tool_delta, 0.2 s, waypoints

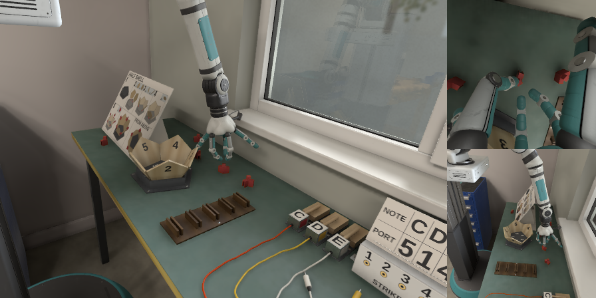R 32 413 898, 19 98 -3, -16 0 -99, 28, tips 0 -22 146, 113 -36 129, 13 18 147, -13 17 146, -112 -36 129. Base. Camera 486, 3 40 92, 100 -7 0

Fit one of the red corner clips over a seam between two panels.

R499501504500500478501t500500500i500500501m500500500r500500500l500500500 B500500500
